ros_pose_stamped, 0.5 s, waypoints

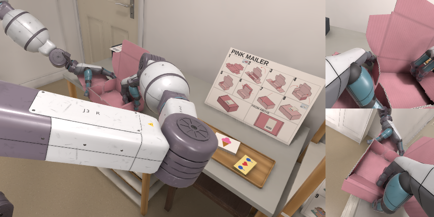R 694 -77 48, 0 -6 -100, 16 99 -5, 41, tips 20 25 154, 30 84 154, 6 89 155. L 694 120 34, -3 -76 -64, -100 5 0, 119, tips 19 36 138, 30 -145 144, 6 -147 144. Base. Camera 135 -665 641, 64 47 -60, 64 -76 9
right_pose: {position: {x: 0.6936, y: -0.0768, z: 0.0480}, orientation: {x: 0.079, y: 0.997, z: -0.028, w: 0.001}}
right_gripper: {position: 0.0409}
right_thumb: {thumb_x: 0.0203, thumb_y: 0.0251, thumb_z: 0.1537}
right_index: {index_x: 0.0297, index_y: 0.0842, index_z: 0.1542}
right_middle: {middle_x: 0.0056, middle_y: 0.0885, middle_z: 0.1545}
left_pose: {position: {x: 0.6939, y: 0.1203, z: 0.0339}, orientation: {x: 0.626, y: -0.656, z: 0.291, w: 0.305}}
left_gripper: {position: 0.1190}
left_thumb: {thumb_x: 0.0195, thumb_y: 0.0364, thumb_z: 0.1382}
left_index: {index_x: 0.0299, index_y: -0.1454, index_z: 0.1439}
left_middle: {middle_x: 0.0060, middle_y: -0.1467, middle_z: 0.1440}
base: {forward: 0.0000, left: 0.0000, turn_left: 0.000}

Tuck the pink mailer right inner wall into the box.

right_pose: {position: {x: 0.6931, y: -0.0757, z: 0.0477}, orientation: {x: 0.079, y: 0.996, z: -0.029, w: 0.000}}
right_gripper: {position: 0.0257}
right_thumb: {thumb_x: 0.0223, thumb_y: 0.0334, thumb_z: 0.1527}
right_index: {index_x: 0.0297, index_y: 0.0833, index_z: 0.1541}
right_middle: {middle_x: 0.0057, middle_y: 0.0849, middle_z: 0.1537}
left_pose: {position: {x: 0.6948, y: 0.1179, z: 0.0322}, orientation: {x: 0.629, y: -0.653, z: 0.294, w: 0.303}}
left_thumb: {thumb_x: 0.0209, thumb_y: 0.0316, thumb_z: 0.1404}
left_index: {index_x: 0.0300, index_y: -0.1366, index_z: 0.1486}
left_middle: {middle_x: 0.0060, middle_y: -0.1400, middle_z: 0.1472}
